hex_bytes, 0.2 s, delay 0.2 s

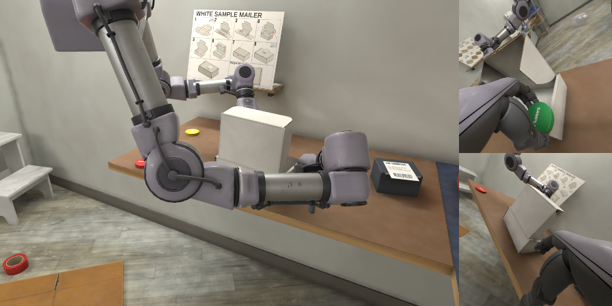R 193 409 666, -1 98 20, -8 -21 98, 96, tips 15 -12 123, 26 106 124, 5 106 125, -11 40 66, -27 38 60. L 51 421 1038, 0 100 0, -11 0 99, 55, tips 15 -12 125, 24 -82 125, 5 -81 125, -12 -43 55, -28 -40 50. Base. Camera 1350, 1 42 91, 100 -2 0

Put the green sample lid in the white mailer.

80080080080080080000080080080080080080080080080080080080080080080068C643806800800800941800800800800800800800800800800800800800800800800800800
